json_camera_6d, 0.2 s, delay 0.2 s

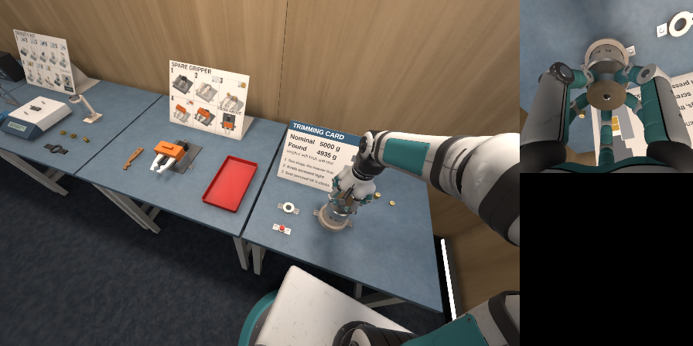R 280 87 684, 1 59 80, 8 -80 59, 48, tips 0 -32 146, 30 -10 146, 19 25 146, -19 26 146, -30 -9 146. Base. Camera 750, 0 -60 -80
{"arm": {"position": [0.280, 0.087, 0.684], "rotation": [-0.996, -0.064, 0.055, 0.085, -0.801, 0.592], "gripper": 0.048, "thumb": [0.000, -0.032, 0.146], "index": [0.030, -0.010, 0.146], "middle": [0.019, 0.025, 0.146], "ring": [-0.019, 0.026, 0.146], "little": [-0.030, -0.009, 0.146]}, "base": [0.000, 0.000, 0.000]}

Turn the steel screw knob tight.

{"arm": {"position": [0.280, 0.088, 0.684], "rotation": [-0.597, -0.639, 0.484, 0.802, -0.480, 0.355], "gripper": 0.033, "thumb": [0.000, -0.015, 0.139], "index": [0.009, -0.003, 0.136], "middle": [0.005, 0.008, 0.136], "ring": [-0.005, 0.007, 0.135], "little": [-0.009, -0.003, 0.136]}, "base": [0.000, 0.000, 0.000]}
